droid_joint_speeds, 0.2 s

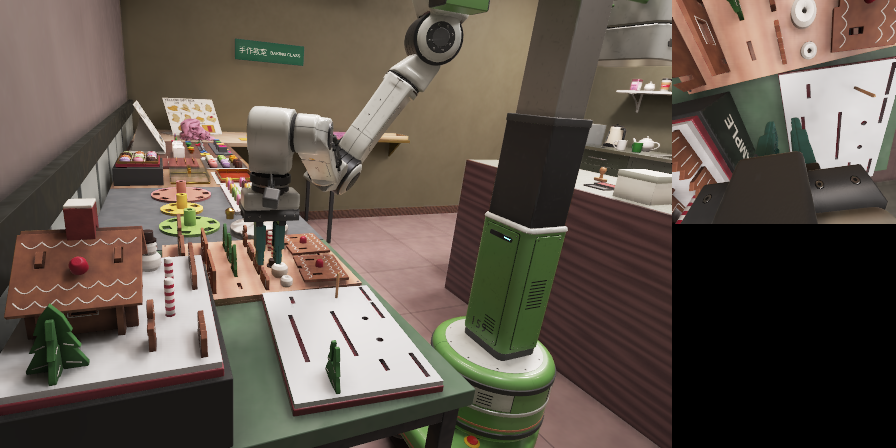R joints 17 31 -67 106 32 -115 153, 757 205 109, 0 0 -100, -100 4 0, 21. Torso joints 597. Base. Camera 927 888 404, -38 -87 -31, -92 38 7

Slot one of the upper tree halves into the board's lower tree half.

[0.81, 0.07, -0.39, 0.23, 0.16, 0.02, -0.35, 0.78, -0.003, 0.000, 0.000, 0.00]
